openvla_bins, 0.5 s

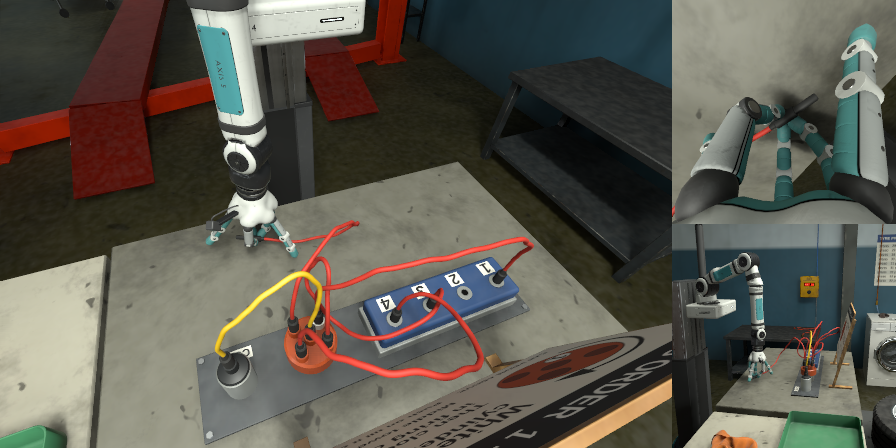R -191 31 776, -13 66 74, 9 -74 67, 9, tips 0 -12 144, 98 -32 141, 7 10 145, -8 11 144, -97 -32 141. Base. Camera 637, 2 -66 -75

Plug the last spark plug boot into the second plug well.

172 69 67 101 131 157 0 128 128 128 128 128 128 128 128 128 128 128 128 132 129 130 128 128 128
